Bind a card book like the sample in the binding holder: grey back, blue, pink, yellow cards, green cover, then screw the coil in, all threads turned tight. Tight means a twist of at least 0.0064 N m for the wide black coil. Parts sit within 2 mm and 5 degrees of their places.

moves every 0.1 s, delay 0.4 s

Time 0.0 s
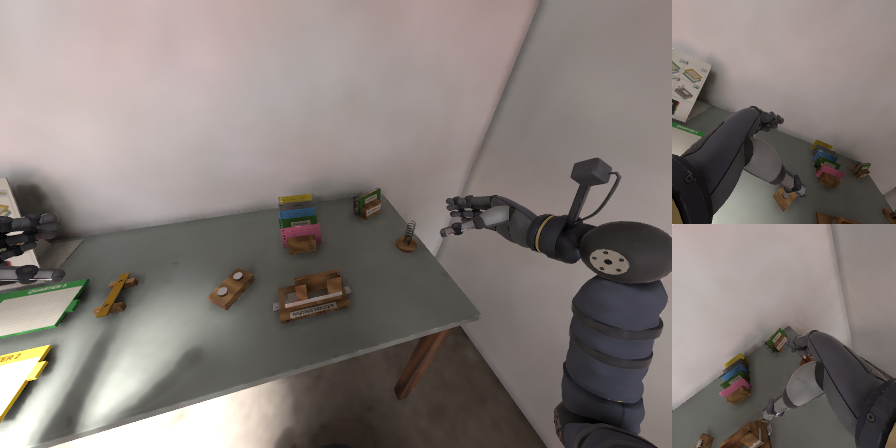C539 R556567341419544538545505589096t515488623i521606624m504606625r487607622l472604602e600617267 L399553304561543567567517428096t515512623i521394624m504394625r487393622l472396602e389616236 E500539

hold
R500498500 L500498500
R500493500e500493500 L500493500e500493500
R500486500e500486499 L500486500e501486500
R500480500e500480500 L500480500e500480500
R500475499e501476503 L500475499e496476501
R500473500e502475505 L500473500e495474501
R500476500e501477502 L500477500e498477500
R500479500e500479500 L500480500e501480500
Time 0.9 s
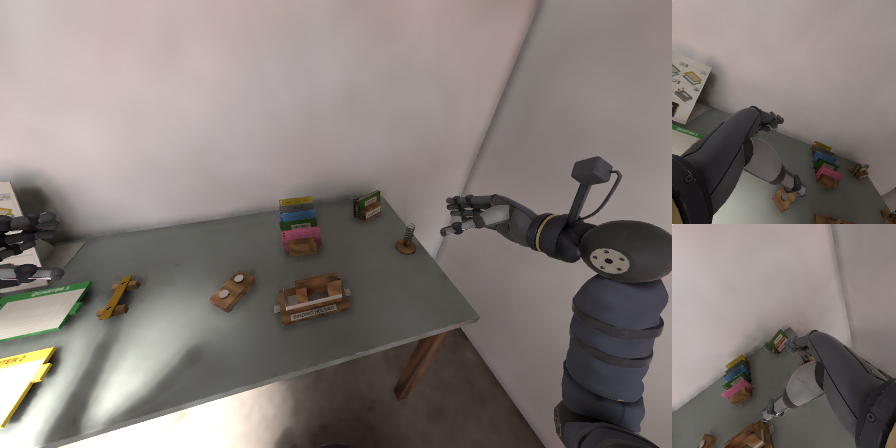C539 R556566341419544538545505589096t515488623i521606624m504606625r487607622l472604602e600616267 L399553304561543567567517428096t515512623i521394624m504394625r487393622l472396602e389616236 E500539

R500480499e500480499 L501480500e501480500
R500480500e500480499 L500479500e500479500
R500480500e499480499 L500480500e501480500
R500479500e500479500 L500479500e501479500
R500479500e500479500 L500479500e500479500
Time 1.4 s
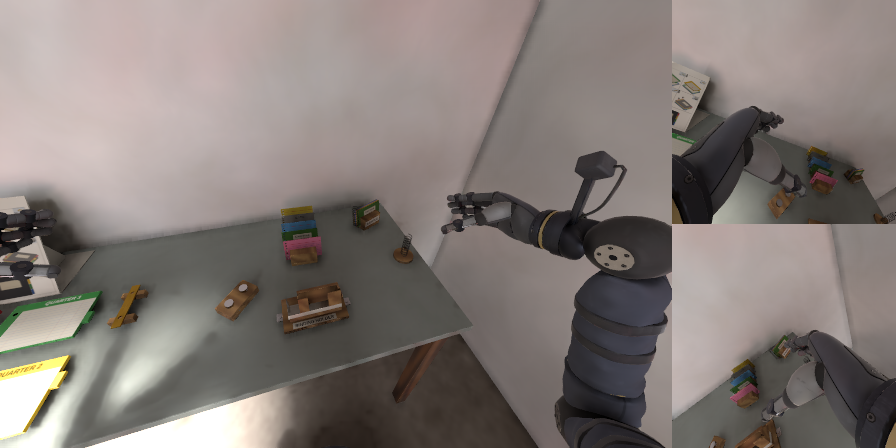C539 R556565341419544538545505589096t515488623i521606624m504606625r487607622l472604602e601615268 L399552304561543567567517428096t515512623i521394624m504394625r487393622l472396602e387615236 E500539

R500479500e500479500 L500479499e500479500
R500480500e499480499 L500480499e501480500
R500482500e499481497 L500482500e503482499
R500487500e498485494 L500487500e507486498
R500493500e498492496 L500493500e505493498
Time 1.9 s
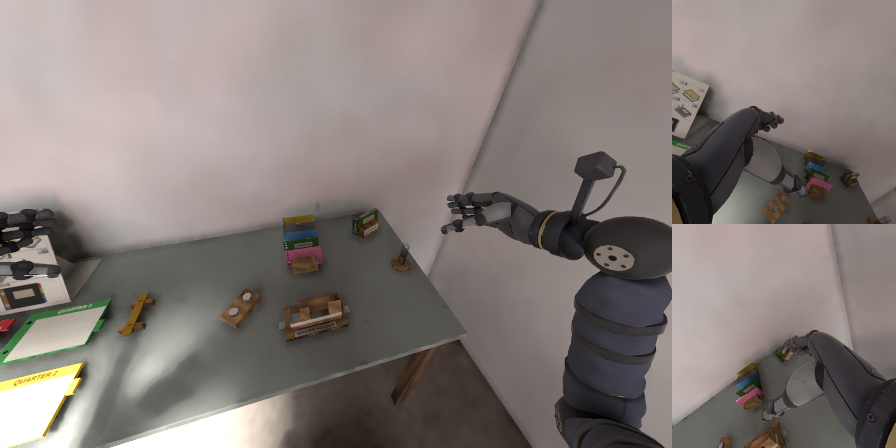C539 R556565341419544538545505589096t515488623i521606624m504606625r487607622l472604602e601615268 L399552304561543567567517428096t515512623i521394624m504394625r487393622l472396602e387615236 E500539

L500498500
hold
hold
hold
hold
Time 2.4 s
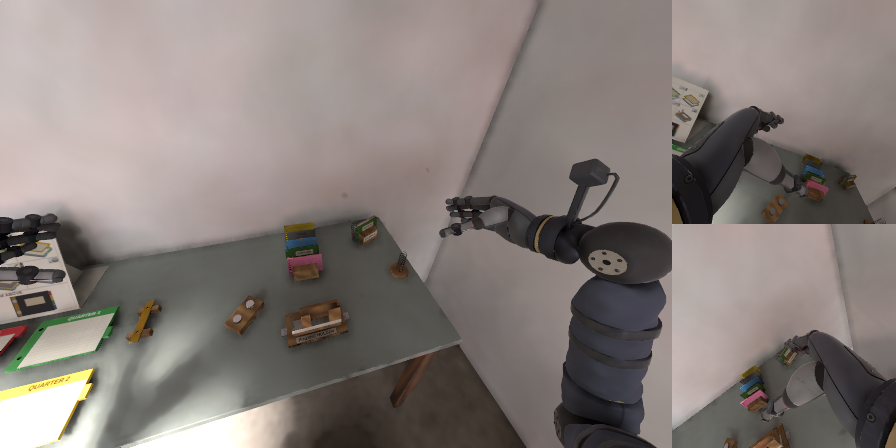C539 R556567341419544538545505589096t515488623i521606624m504606625r487607622l472604602e600617267 L399554304561543567567517428096t515512623i521394624m504394625r487393622l472396602e389617235 E500539

B501500505
B502500515
R500500500 B504500528
L499500500 B506500541
R498500501 B508500552
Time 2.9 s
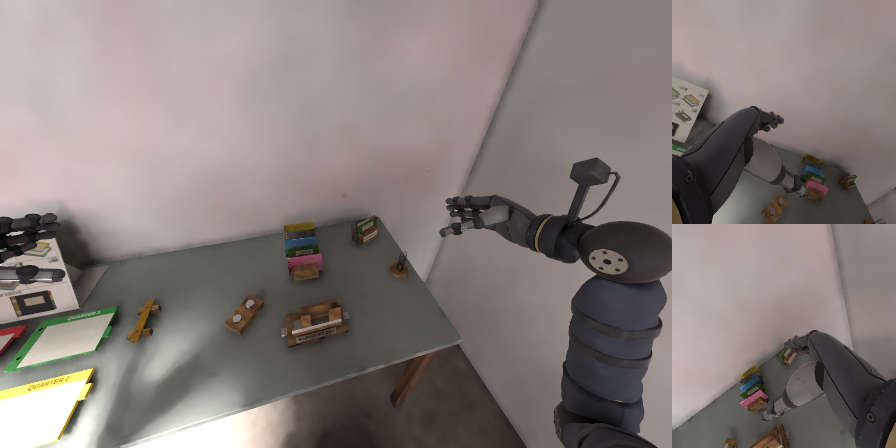C539 R556567341419544538545505589096t515488623i521606624m504606625r487607622l472604602e600617267 L399554304561543567567517428096t515512623i521394624m504394625r487393622l472396602e389616236 E500539

B510501561
L499500499 B511501568
R499500500 B511501573
B511501576
R499499499 B512501578
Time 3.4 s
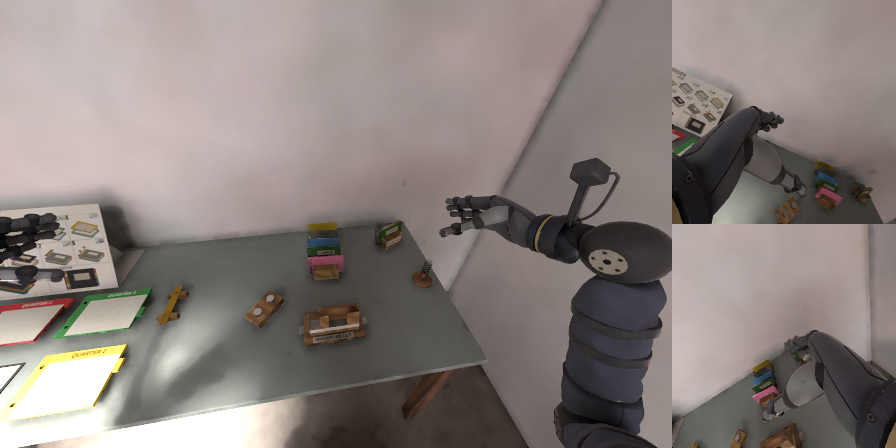C539 R556567341419544538545505589096t515488623i521606624m504606625r487607622l472604602e600617267 L399554304561543567567517428096t515512623i521394624m504394625r487393622l472396602e389616235 E500539

B512501577
B512501574
B511501569
B510501562
B508501553
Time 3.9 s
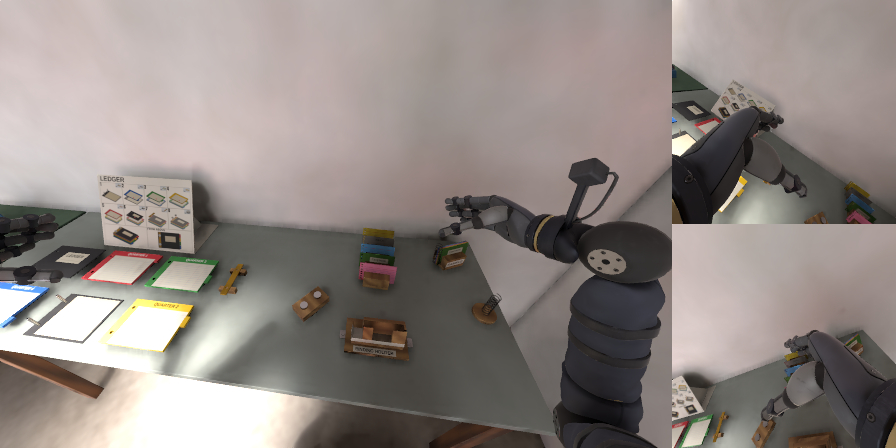C539 R556567341419544538545505589096t515488623i521606624m504606625r487607622l472604602e600617267 L399554304561543567567517428096t515512623i521394624m504394625r487393622l472396602e389616235 E500539

B506500542
L501500500 B504500530
R502500499 B503500518
hold
R502500499 L502499501
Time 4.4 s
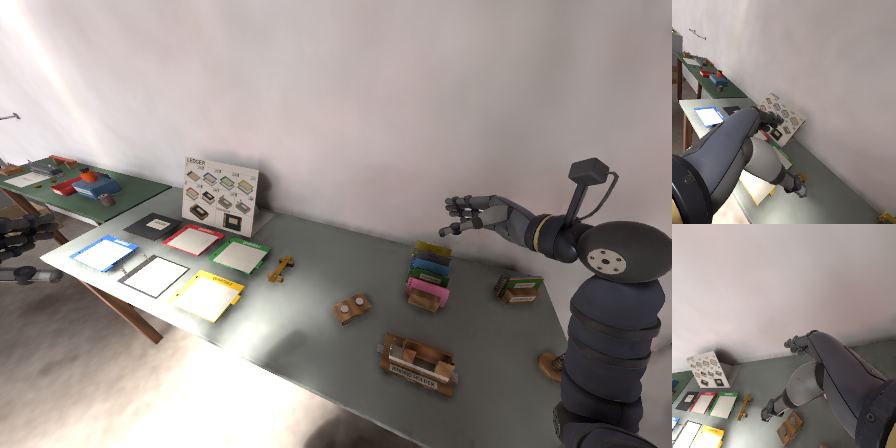C539 R556567341419544538545505589096t515488623i521606624m504606625r487607622l472604602e600617267 L399554304561543567567517428096t515512623i521394624m504394625r487393622l472396602e389616235 E500539

hold
hold
hold
L499500500
hold
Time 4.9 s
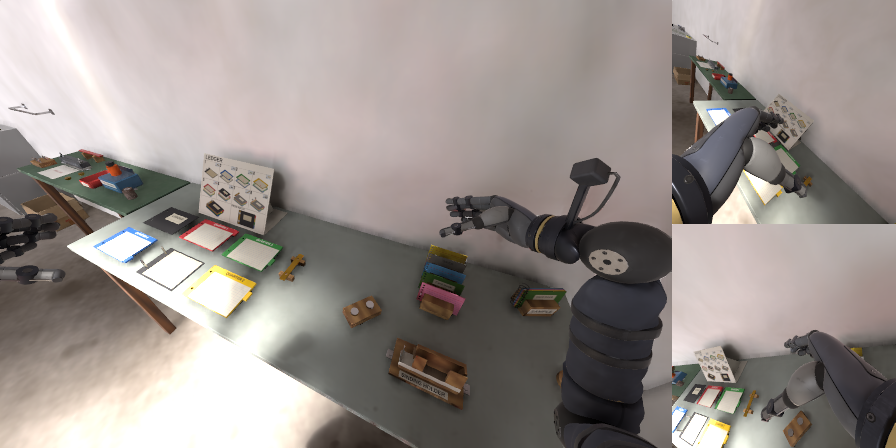C539 R556567341419544538545505589096t515488623i521606624m504606625r487607622l472604602e600617266 L399554304561543567567517428096t515512623i521394624m504394625r487393622l472396602e389616235 E500539

hold
hold
E489502
E465508
E431515
E398523
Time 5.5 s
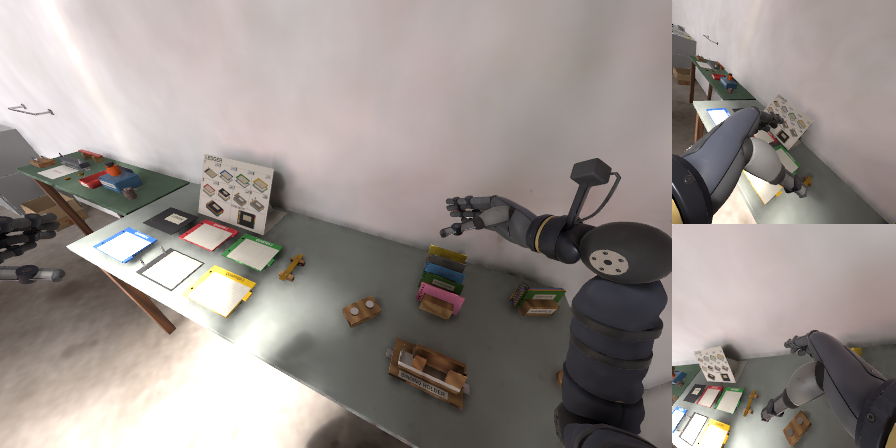C539 R556567341419544538545505589096t515488623i521606624m504606625r487607622l472604602e600617267 L399554304561543567567517428096t515512623i521394624m504394625r487393622l472396602e389616235 E500539

E373528
E361531
E363531
E380527
E409520
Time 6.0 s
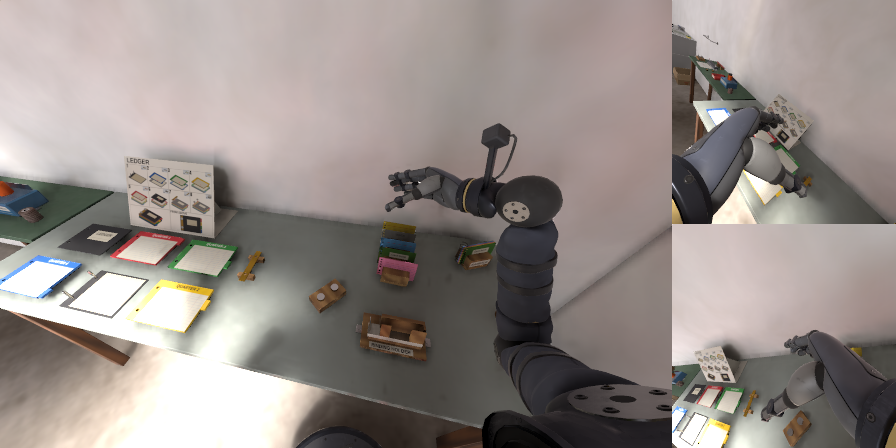C544 R512565354410544507510505599096t515488623i521606624m504606625r487607622l472604602e579615301 L378552264533543584589517457096t515512623i521394624m504394625r487393622l472396602e394615196 E479544

E446512
hold
hold
hold
hold
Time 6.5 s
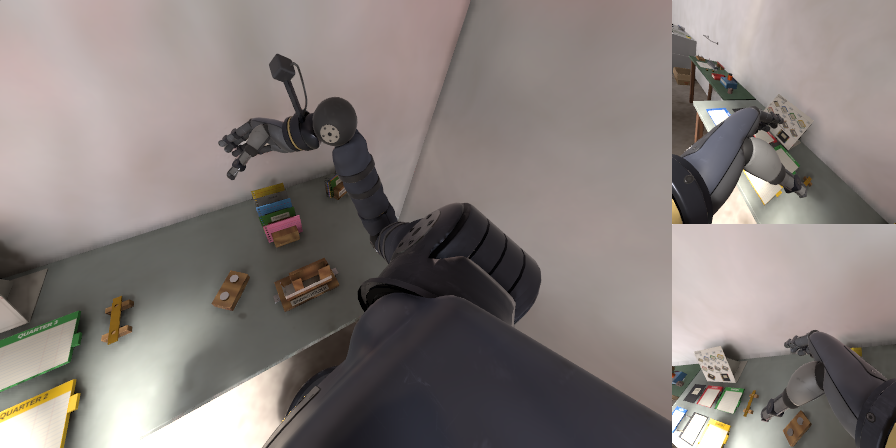C551 R440562341422544456453505588096t515488623i521606624m504606625r487607622l472604602e526613335 L380549192480543588598517513096t515512623i521394624m504394625r487393622l472396602e431612144 E445551

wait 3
Rr500498500
Ri501500500m501500500r500475500l501490505
Ri502500500m502500500r501445484l504460505
Ri502500500r502442458l507438483
Rr502464448l506449456
Rr501489463l503477457
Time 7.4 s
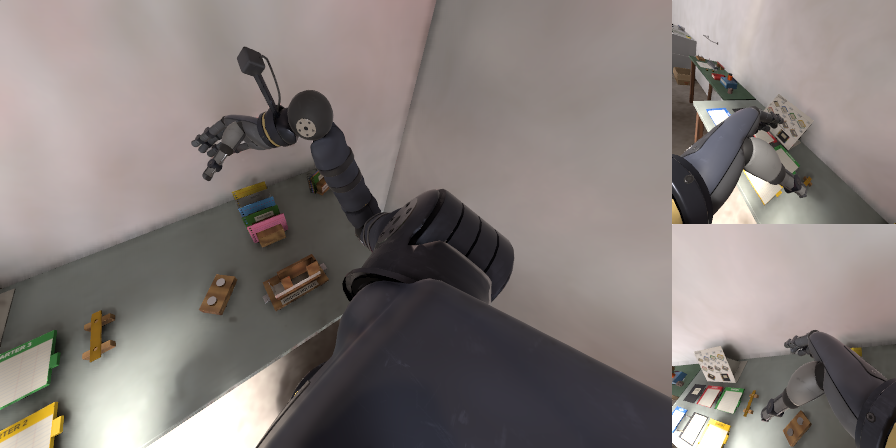C552 R437562339423544453450505586096t515488623i521606624m504606625r487599622l472602604e523612336 L381549188478543588597517516096t515512623i521394624m504394625r487393622l472396602e434612142 E443552

Rr501499485l500499477
Rr501500496l500501494
R500502502t500505501i500492501m500495500l500501496
R499510510500500499500t500512501i500485501m500488500r500500499
R497519520500500498500t500512501i501486500m500488500
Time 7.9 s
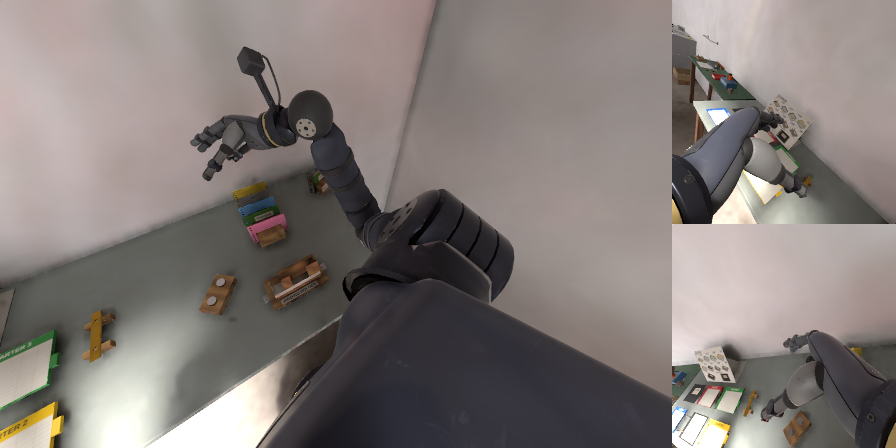C552 R437562339423544453450505586096t515488623i523606624m506606625r490540568l479538564e523612336 L381549188478543588597517516096t515512623i521394624m504394625r487393622l472396602e434612142 E443552

R496527529500500497500t500513500i501489500m500488500
R496533535500499496500t500512500i500488500m500488500
R495535538500500496500t500513500i500487500m500488500
R495535538500500496500t500512500i500488500m501488500
R495535538500500496500t500511500i500495500m501489500
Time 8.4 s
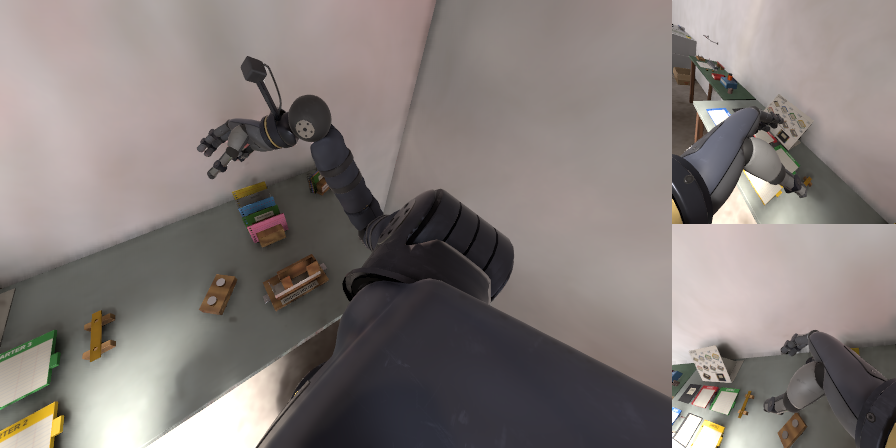C552 R436569347425546453450506586074t515502624i524589625m506593625r490540566l478539560e526614334 L381549188478543588597517516096t515512623i521394624m504394625r487393622l472396602e434612142 E443552

R495536538500500495500t500503500i500497500m500495500
R495536537500500496500t500502500m500496500
R495535537501500496500t500501500i500498500
R495535537501500496500t500511498i499494499m500494498r500500498l501500498
R495534537500500496500t500504500i500498500m500498500r500500499l501500499
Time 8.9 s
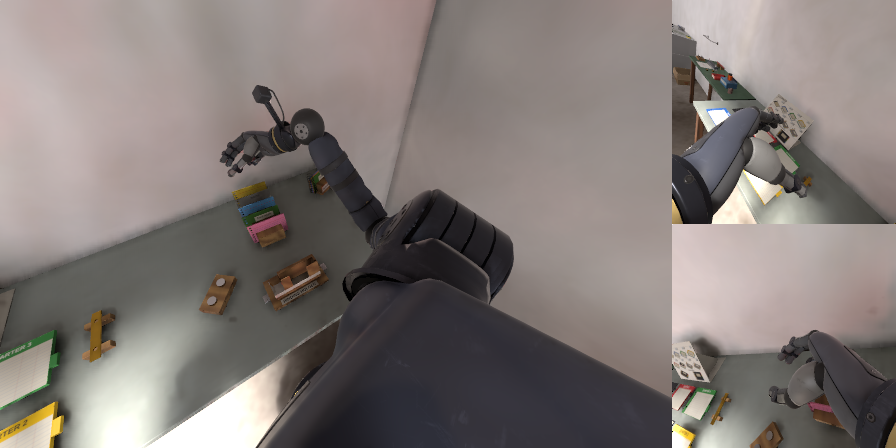C552 R433589367429552452449511586042t515518624i524574625m507575625r490540566l478539560e529614333 L381549188478543588597517516096t515512623i521394624m504394625r487393622l472396602e434612142 E443552

R495535538500500496500t500499500i500502500m500501500r500500501
R495535538501500495500r500500501l500500501
R495535537501500495500i500502500
R495534536501501496500
R496535532500501496500
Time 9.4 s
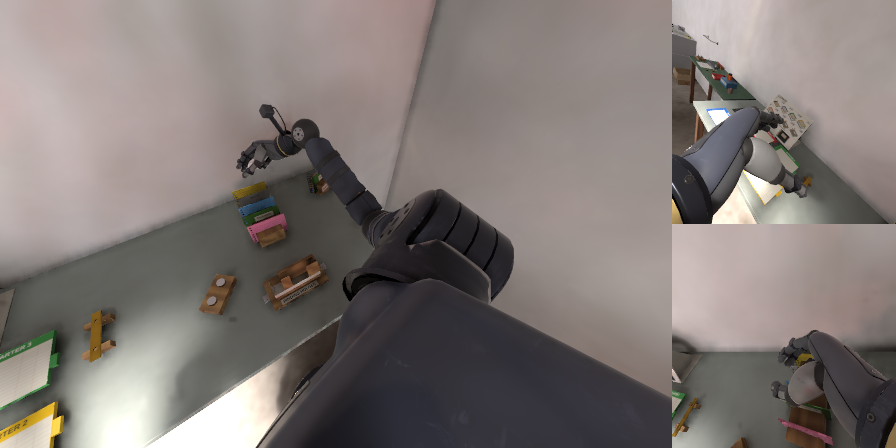C552 R430608387434557451449514585034t515523624i524571625m506572625r490540565l479539559e526611337 L381549188478543588597517517096t515512623i521394624m504394625r487393622l472396602e434612142 E443552

R497534526500500497500
R499529514
R500522503
R501512499501501499500
hold
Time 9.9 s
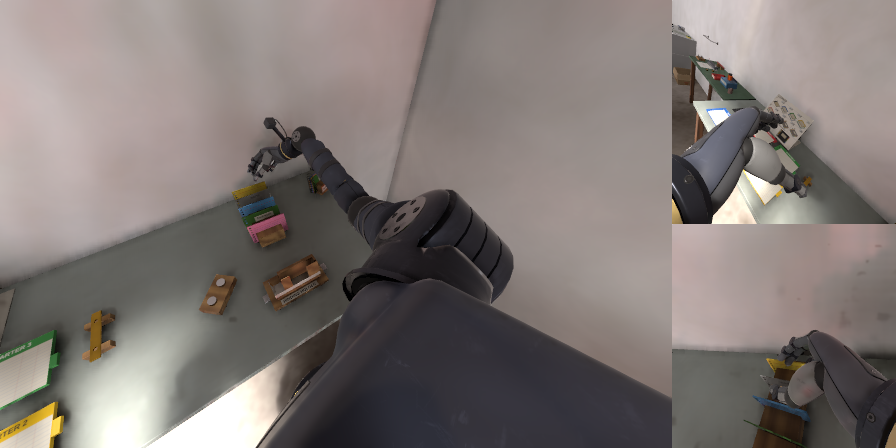C552 R428626405438561451450518585038t515520624i524573625m507573625r490540566l479539560e516604343 L381549188478543588597517517096t515512623i521394624m504394625r487393622l472396602e434612142 E443552

hold
hold
hold
R504512501t500505500i500496500m500496500
R507523501499500500500
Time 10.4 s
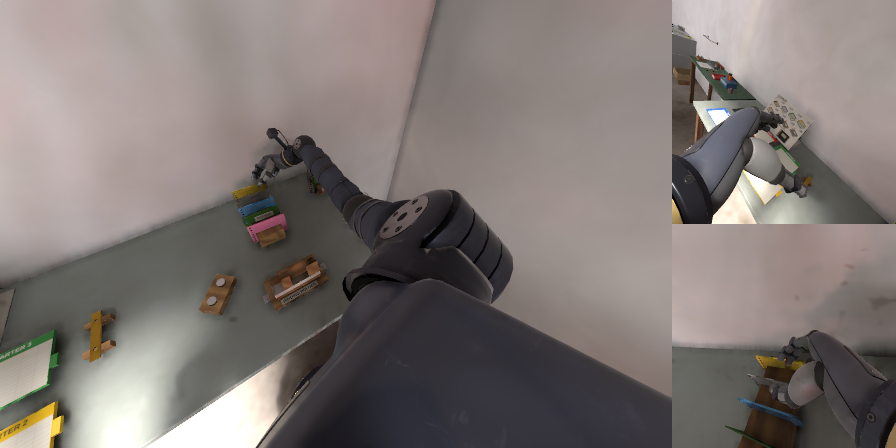C552 R428632406439562451450517585038t515520624i524573625m507573625r490540566l479539560e515605342 L381549188478543588597517516096t515512623i521394624m504394625r487393622l472396602e434612142 E443552

R506525500i500496500m500496500
R503519499t500504500i500496500m500496500
R502517497i500496500m500496500
R502516497t500503500i500496500m500496500
R501512498t500503500i500496500m500497501
R499505500t500504500i500496500m500496500
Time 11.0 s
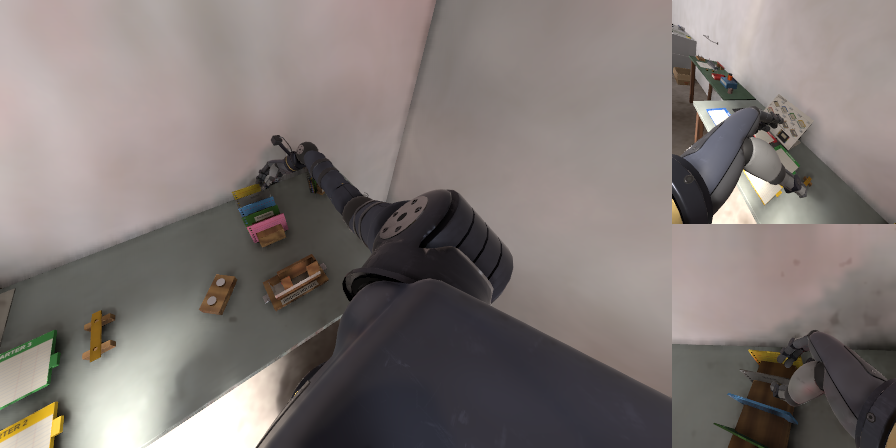C552 R430641406439562451450518585029t515525624i524569625m507569625r490540566l479539560e514606341 L381549188478543588597517516096t515512623i521394624m504394625r487393622l472396602e433612142 E443552

Rt500504500i500495500m500495500
R500500500t500504500i500495500m500495500
Rt500504500i500495500m500495500
Rt500504500i500495500m500495500
Rt500504500i500495500m500495500
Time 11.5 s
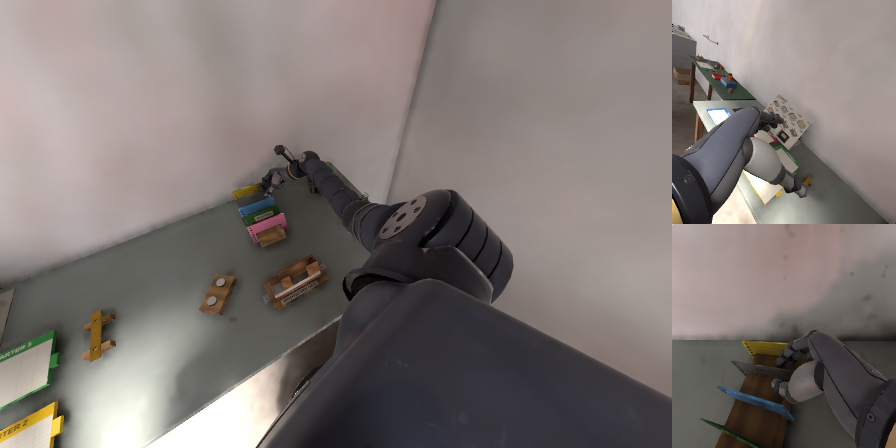C552 R431646405439562451450518585017t515530624i524562625m507561625r490540566l479539560e514607340 L381549188478543588597517516096t515512623i521394624m504394625r487393622l472396602e434612142 E443552

Rt499504500i500495500m500495500
Rt499504500i500495500m500496500
Rt500504500m500499500
Rt500501499i500499499m499498499
Rt501506498i499497499m499496498r500500499l500500499
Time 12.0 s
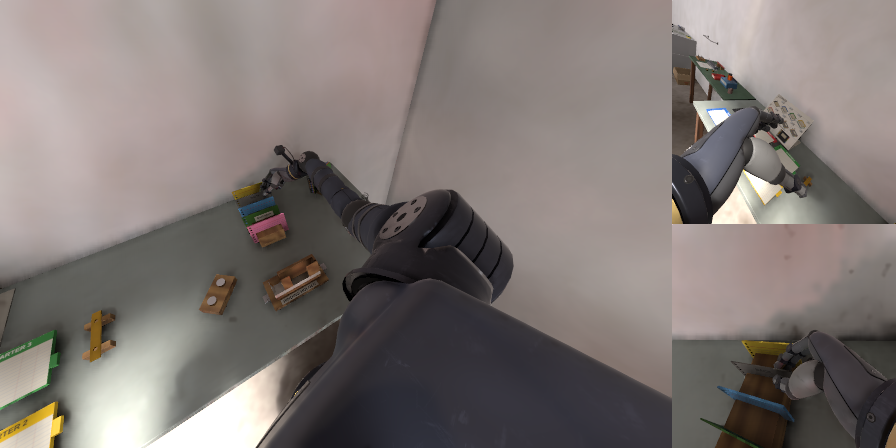C552 R431646405439562451450518585003t516536624i524555626m507554625r490540566l479539560e514607340 L381549188478543588597517516096t515512623i521394624m504394625r487393622l472396602e434612142 E443552

Rt501510496i498496498m499494497r500500497l500500497
R501499500t501511496i498495498l501500497
R504494503i499495498m500494497r500500497
R509488507r500500497l501501498
R513482511l500500498
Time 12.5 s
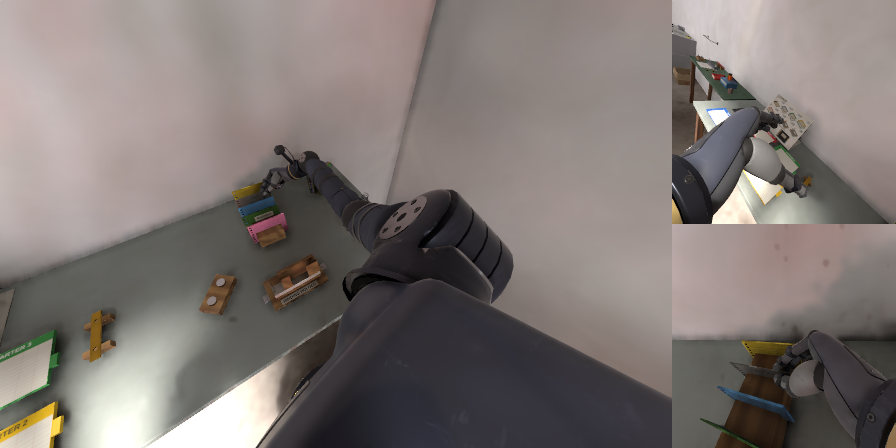C552 R431646405439562451450518585000t515538624i524552626m506552625r490540565l479539559e514607340 L381549188478543588597517516096t515512623i521394624m504394625r487393622l472396602e434612142 E443552

R515478512r500500497l500500498
R514473513r500500497l500500498
R512468513
R506459510r500501498l500501498
R502454504
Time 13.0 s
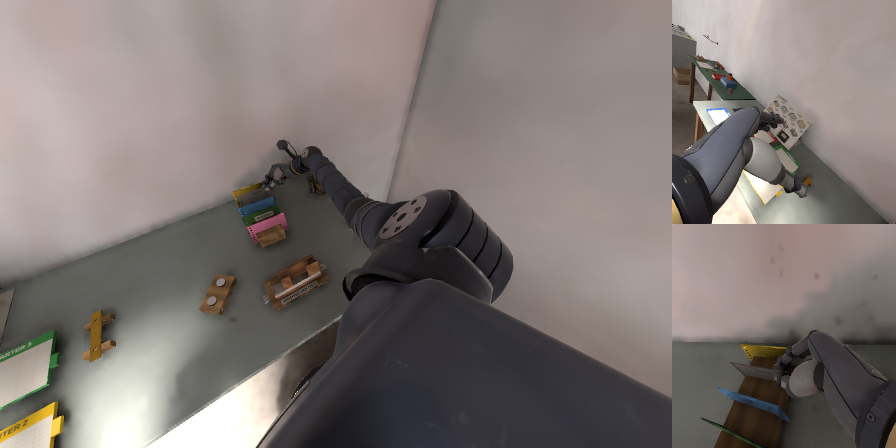C552 R435641408438562451451518585000t515539624i524551625m507551625r490540561l479540555e517605343 L381549188478543588597517516096t515512623i521394624m504394625r487393622l472396602e434612142 E443552

R506459487
R513471468t501510497r499501499l500501499
R518485456499499500500
R521495452
R522501450499498501500r500501499
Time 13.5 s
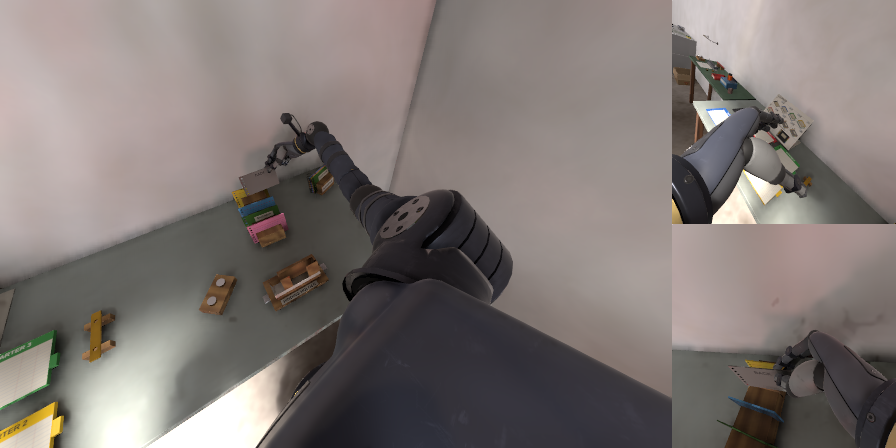C552 R439620413438562451451518585000t515539624i524551625m507551625r491541558l479541552e522601347 L381549188478543588597517516096t515512623i521394624m504394625r487393622l472396602e434612142 E443552

R521502450
R521501450
R522501450499498500500e528516467
R522501449
R522501450
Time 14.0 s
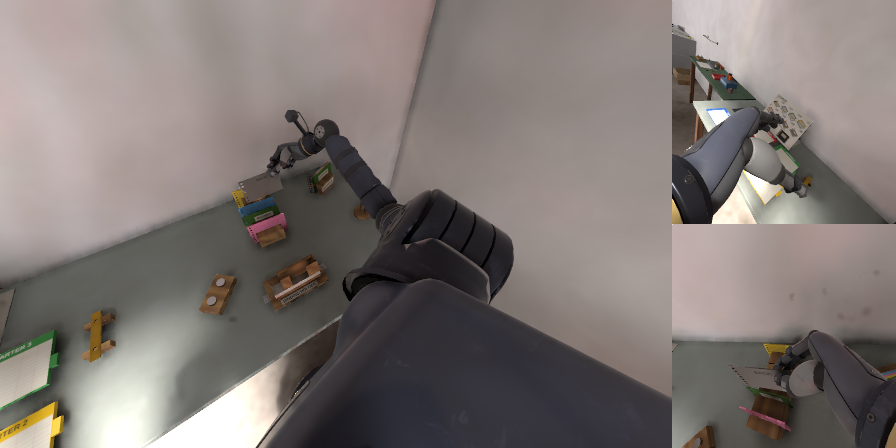C552 R449615389439562450450518585000t515539624i524551625m507551625r490542556l478542552e541612334 L381549188478543588597517516096t515512623i521394624m504394625r487393622l472396602e433612142 E443552

R522501451
R522501451499498500500
R521501450
R521502451
R519508456500499500500
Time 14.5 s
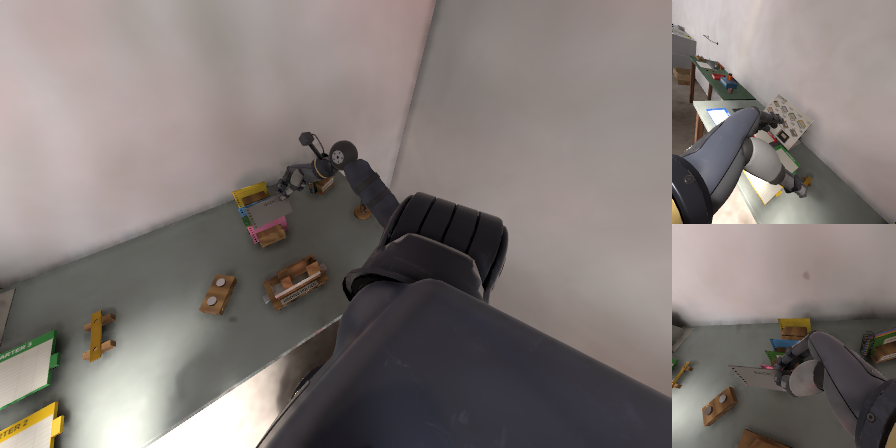C552 R461615363440562450449518584000t515539624i524551625m507551625r490542556l478542551e556619316 L381549188478543588597517516096t515512623i521394624m504394625r487393622l472396602e434612142 E443552

R517515464
R511519477
R506520490
R502514497499499499500
hold
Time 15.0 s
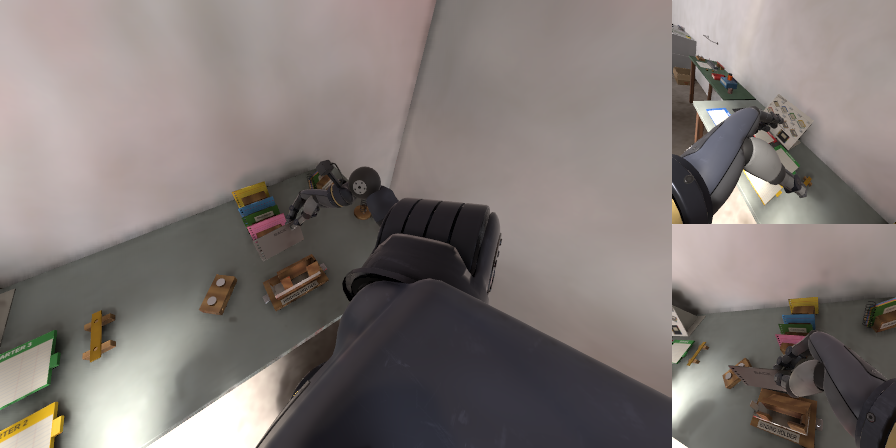C552 R472617339441562449447518583000t515539624i524551625m507551625r490542556l478542551e568620293 L381549188478543588597517516096t515512623i521394624m504394625r487393622l472396602e434612142 E443552

hold
hold
hold
R501507500503503502500
R501514500506506504500e496504468
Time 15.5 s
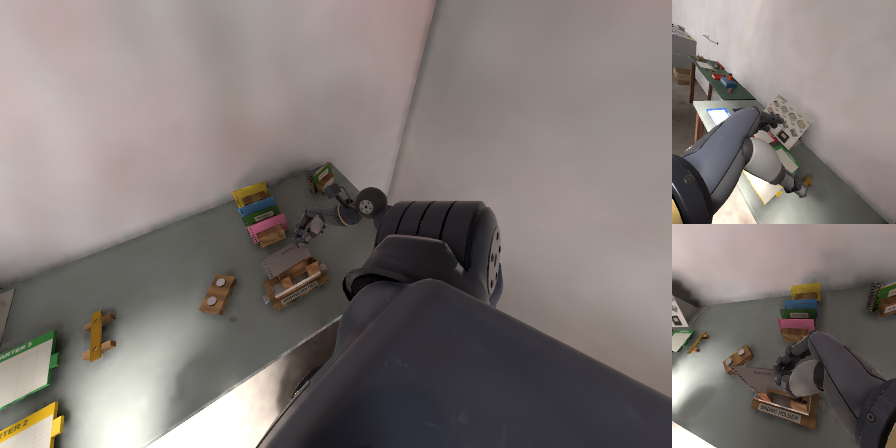C552 R474624334441562447447519582000t515539624i524551625m507551625r490542556l478542551e570620287 L381549188478543588597517516096t515512623i521394624m504394625r487393622l472396602e434612142 E443552

R501517499504505504500
R501516499e504497488
R500517500e512492500
R501517500499500499500e510494501
R502517499e504498496
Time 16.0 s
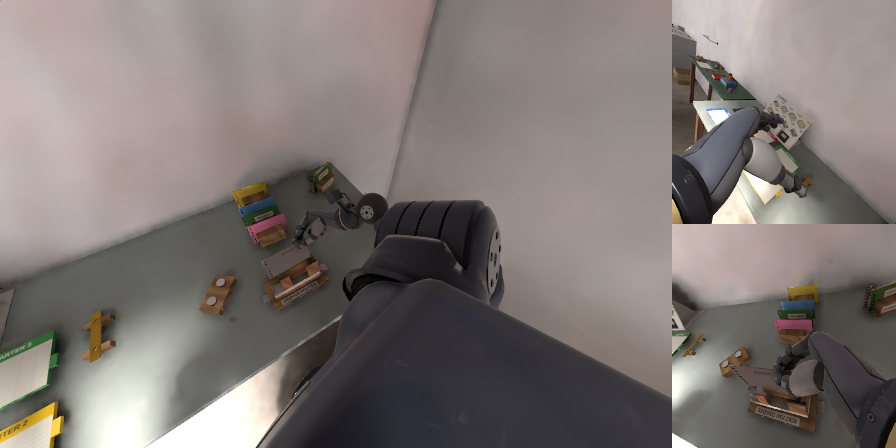C552 R474628334437562454450513586000t515539624i524551625m507551625r490542556l478542551e569621279 L381549188478543588597517516096t515512623i521394624m504394625r487393622l472396602e433612142 E443552

R502516497499501499500
R501515498497501498500
R500513499496500497500
R500508501497500498500
R500503501
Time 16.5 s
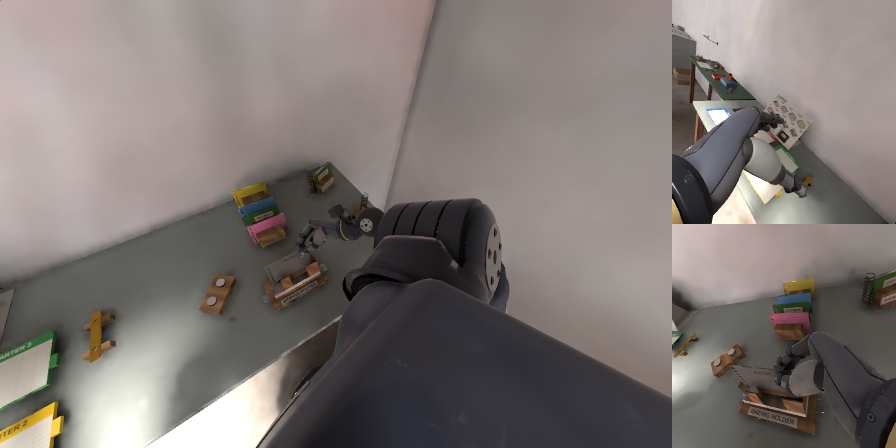C552 R475637334436562454451514586000t515539624i524552625m507551625r490542556l478542551e572618277 L381549188478543588597517516096t515512623i521394624m504394625r487393622l472396602e433612142 E443552

hold
hold
Rt500508497i499496498m499496498
R500500500t500503499i500499499m500499499
R501500500t500499500i500501500m500501500
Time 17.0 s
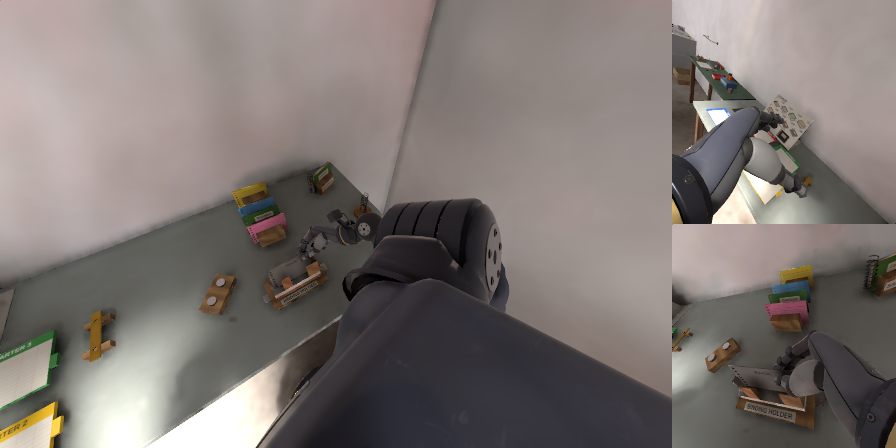C552 R475641333438561451452519586000t515539624i524552625m507551625r490542556l478542551e571619278 L381549188478543588597517516096t515512623i521394624m504394625r487393622l472396602e433612142 E443552

R501499499t500498500i500502500m500502500
R500498500t500497500i500503500m500503500
R500496501t500496500i500504500m500504500
R499489503t500488500i500514500m500514500r500499502l500499502
R496481505500499499500t500490500i500513500m500513500r500498506l501498505
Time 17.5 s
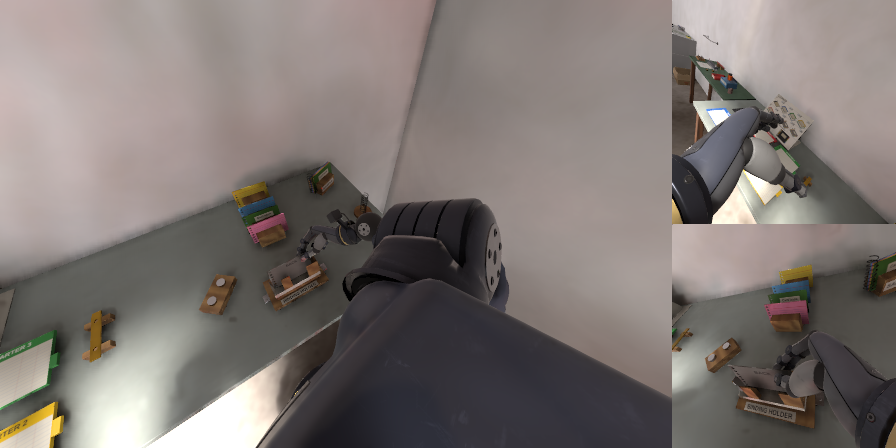C552 R475641333438562452452519586000t515537624i524553625m507553625r490542556l478542551e572619278 L381549188478543588597517516096t515512623i521394624m504394625r487393622l472396602e434612142 E443552

R490475512501499497500r500500505
R484475520503499495500r500499503l500499502
R475482528505498491500r500500502l500500502
R469492534507497487500r500500502
R466496538509496485500r500500502
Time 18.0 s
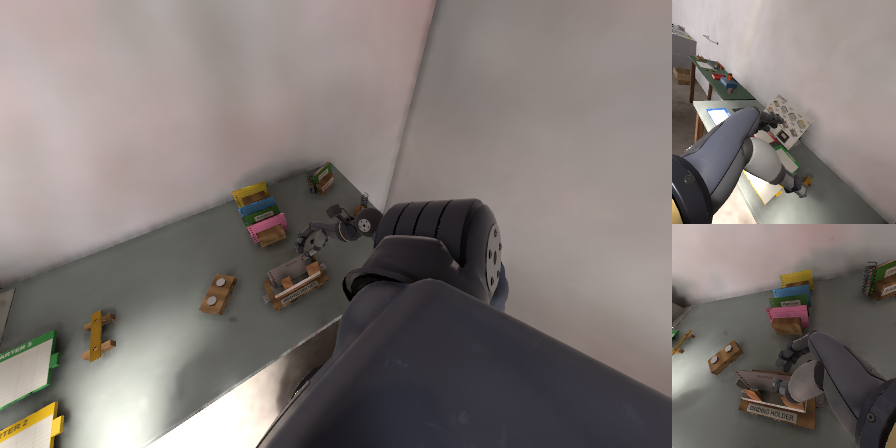C552 R474635335439562451452520585025t515526624i524566625m507566625r490541560l479540555e570619284 L381549188478543588597517516096t515512623i521394624m504394625r487393622l472396602e433612142 E443552

R466497538509496485500r500500502l500500502
R466497538509497486500r500500502
R466497537509497486500r500500502
R466496537509497485500
R466496537509497485500
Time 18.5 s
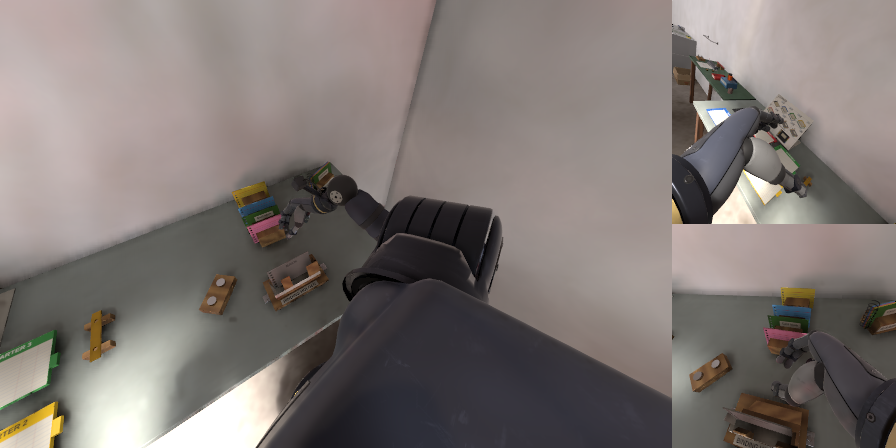C552 R460629351456579457451519585028t515525624i524568625m507568625r490541564l478540558e555619317 L381549188478543588597517517096t515512623i521394624m504394625r487393622l472396602e434612142 E443552

R466497537509497486500
R466497537510497486500
R466498536510497486500
R467501534509496487500
R473510527507497489500
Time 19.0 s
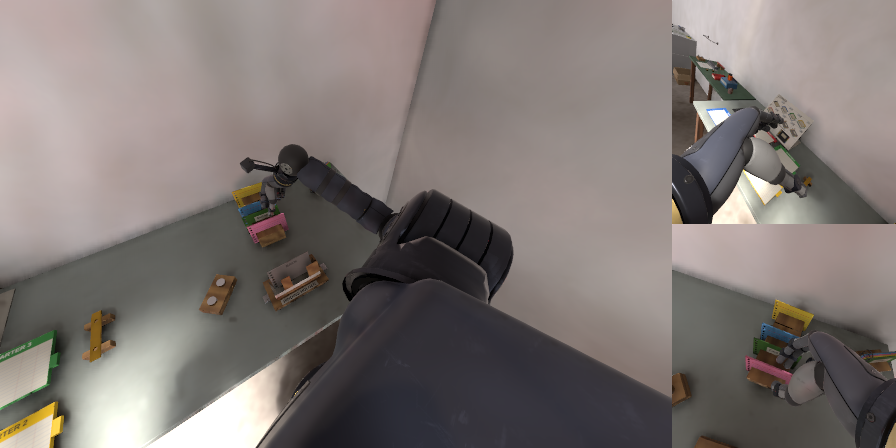C552 R442629372482593469451519585028t515525624i524568625m507568625r490541566l478539559e530609339 L381549188477543588597517517096t515512623i521394624m504394625r487393622l472396602e434612142 E443552

R480519518506498492500
R490524507504499496500
R497522499
R501514497
hold
